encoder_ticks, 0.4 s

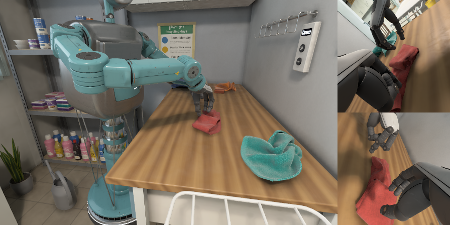R joints 78 31 -78 86 90 -50 -24, 544 -44 917, 4 11 -99, 32 94 11, 34, tips 15 23 125, 21 71 125, 4 71 125. L joints 42 41 -47 120 42 -60 17, 478 96 903, 15 -15 -98, -71 67 -21, 0, tips 21 -44 80, 18 -48 125, 6 -44 75. Torso joints 293. Base. Camera 707 -697 1163, -41 84 -36, 90 43 -2
2937,2405,1163,3028,3067,1483,1771,34,15,23,125,21,71,125,4,71,125,2529,2515,1508,3417,2527,1368,2239,0,21,-44,80,18,-48,125,6,-44,75,293,0,0,2048

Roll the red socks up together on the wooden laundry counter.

2968,2290,1144,2897,3079,1414,1720,44,15,18,125,21,76,125,4,77,125,2529,2516,1509,3417,2528,1368,2238,0,21,-45,80,18,-48,125,6,-44,74,293,0,0,2048
